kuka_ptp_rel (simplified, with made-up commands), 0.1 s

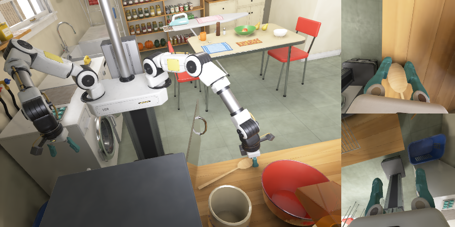R joints 62 42 74 107 135 -67 -152, 454 -210 236, 0 0 -100, 0 -100 0, 72. L joints 41 71 11 63 -30 40 -115, 496 516 17, 4 23 -97, 99 -16 0, 28. Torso joints 787. Camera 1008 181 743, -79 2 -61, 13 98 -13

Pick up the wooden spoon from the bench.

L: PTP_REL {A1 -0.06, A2 -0.13, A3 -0.01, A4 0.15, A5 0.01, A6 0.00, A7 0.09}
